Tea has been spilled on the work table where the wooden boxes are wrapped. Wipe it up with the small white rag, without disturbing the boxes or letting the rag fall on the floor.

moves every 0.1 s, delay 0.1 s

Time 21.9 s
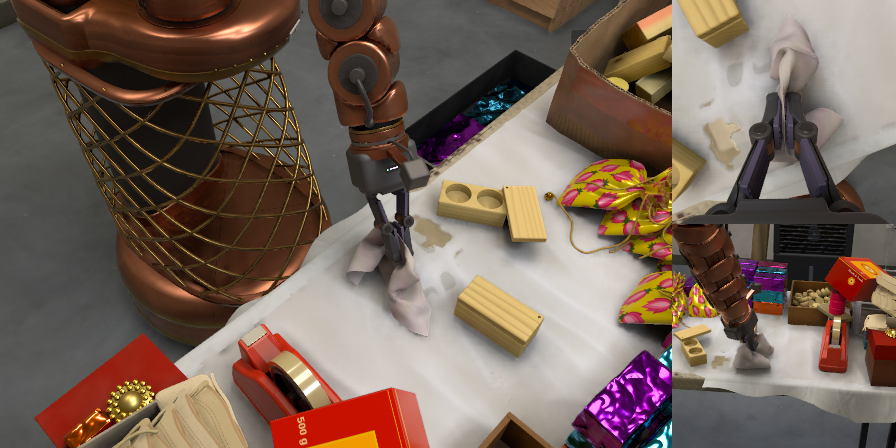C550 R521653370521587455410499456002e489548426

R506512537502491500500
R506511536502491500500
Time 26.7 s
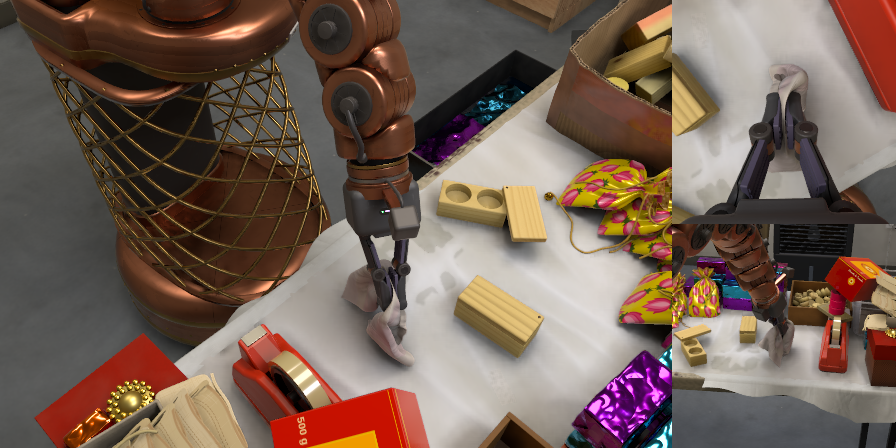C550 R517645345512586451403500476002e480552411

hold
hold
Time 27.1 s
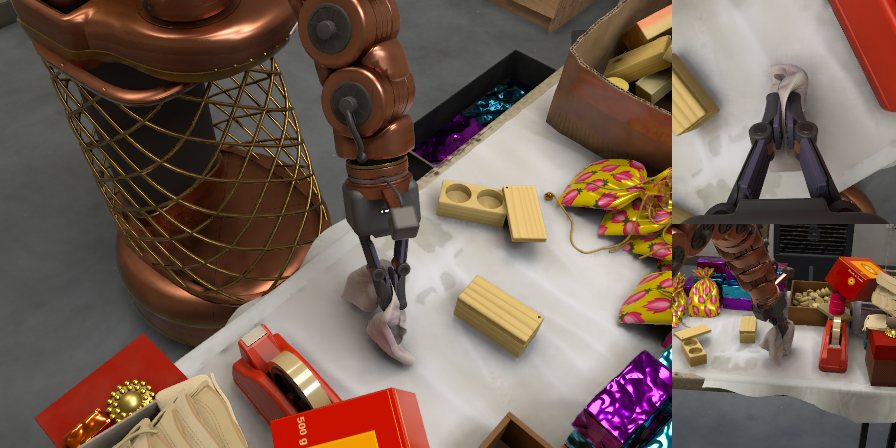C550 R517645345512586451403500475002e480552411

hold
hold
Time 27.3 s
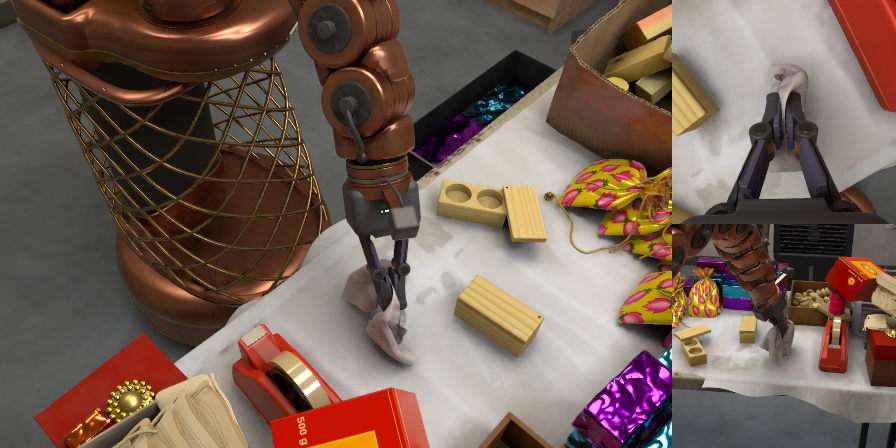C550 R517645345513586451403500475002e480552411

R507505489
R515510478
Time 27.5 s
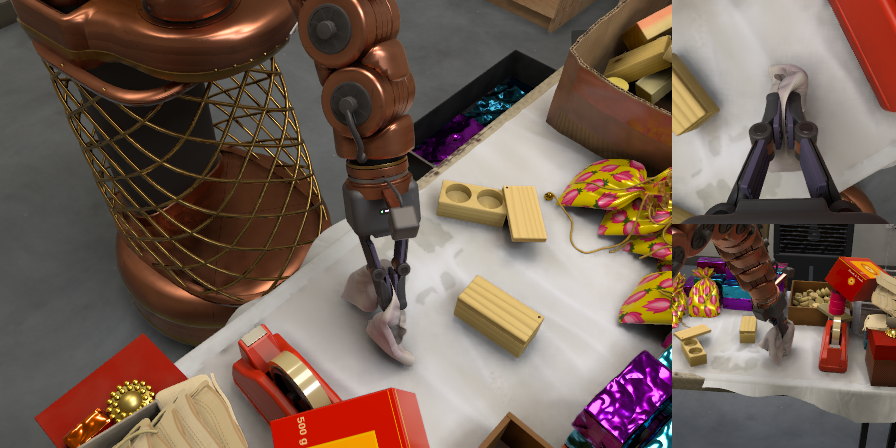C550 R518646343513586451403500475002e481554410

R521513472499500500500
R521514471497500500500
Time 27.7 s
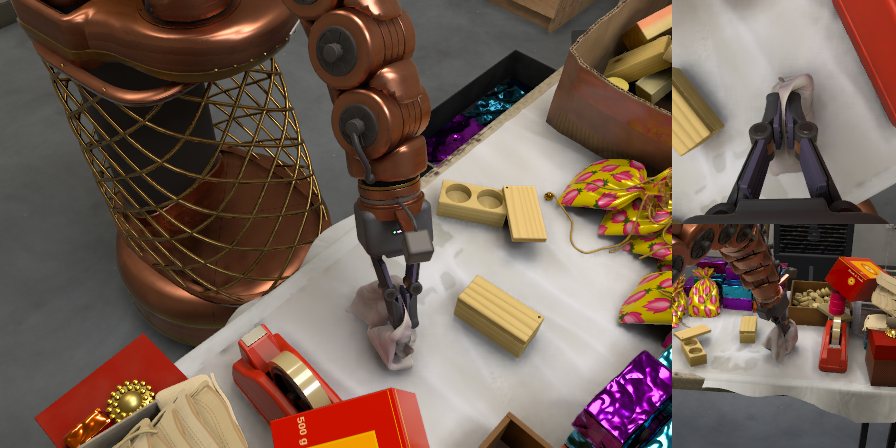C550 R522649337513587452403500475002e486559408

R517518477
R510521487498500500540
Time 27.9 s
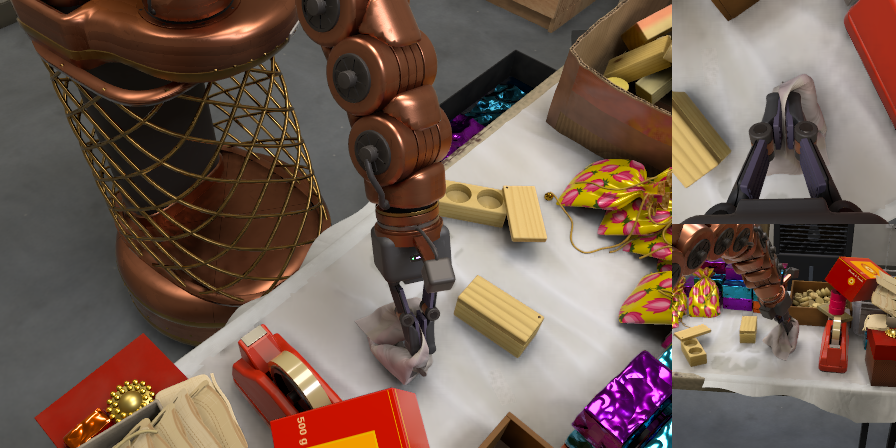C550 R526653332513586450403500475002e491565406

R505517494499500500540
R501513499499500500539
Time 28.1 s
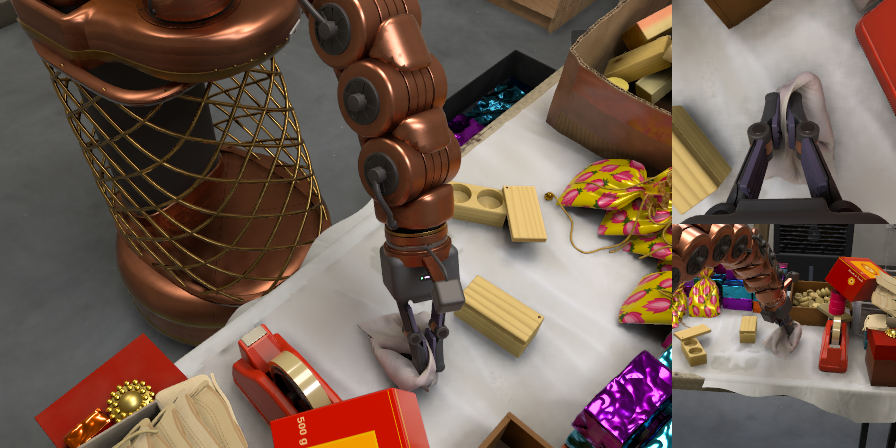C550 R527657330513586450403500475008e493569405

R500506500
hold
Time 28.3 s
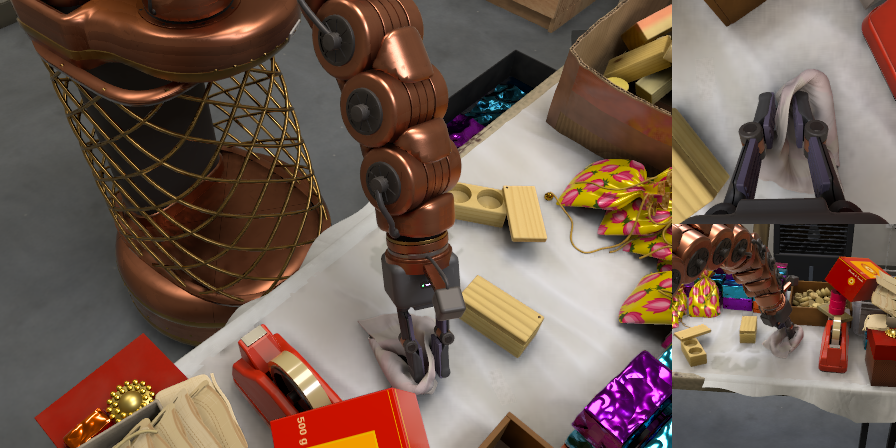C550 R527658330513585449403500475024e494570405

R500501501
hold
